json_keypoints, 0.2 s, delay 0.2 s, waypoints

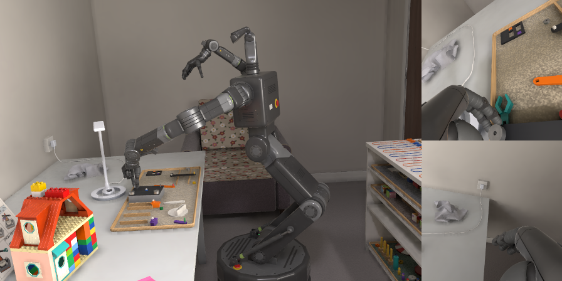R 462 -225 478, -5 41 -91, 99 12 0, 96, tips 15 -12 123, 21 106 124, 4 106 125, -13 107 122, -28 104 102. L 438 494 56, 0 0 -100, -71 70 0, 19, tips 15 -29 124, 24 -63 126, 7 -63 125, -10 -43 56, -22 -41 51. Base. Camera -648 1992 696, 41 -88 -24, -91 -40 -7
{"right": {"points": [468.1, -274.7, 587.1, 404.1, -232.5, 478.0, 519.3, -218.5, 477.7], "thumb": [14.9, -12.0, 123.1], "index": [21.1, 105.6, 124.2], "middle": [4.0, 106.3, 125.3], "ring": [-12.5, 106.7, 121.6], "little": [-28.1, 104.4, 102.2]}, "left": {"points": [438.2, 493.7, 176.5, 424.7, 507.4, 56.5, 452.0, 480.3, 56.5], "thumb": [14.9, -29.5, 124.2], "index": [24.3, -63.3, 126.3], "middle": [6.5, -62.7, 125.4], "ring": [-10.0, -42.8, 56.0], "little": [-22.0, -41.5, 50.8]}, "base": [0.0, 0.0, 0.000]}

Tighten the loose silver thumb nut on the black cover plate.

{"right": {"points": [468.2, -274.6, 587.3, 403.8, -232.9, 478.3, 519.0, -219.1, 477.3]}, "left": {"points": [437.4, 493.5, 176.9, 416.5, 503.8, 57.0, 456.2, 482.3, 56.8], "thumb": [14.7, -25.6, 124.3], "index": [23.4, -66.0, 126.6], "middle": [6.5, -65.4, 125.6], "ring": [-10.0, -41.4, 56.0], "little": [-21.7, -41.5, 50.7]}, "base": [0.8, -0.5, 0.000]}
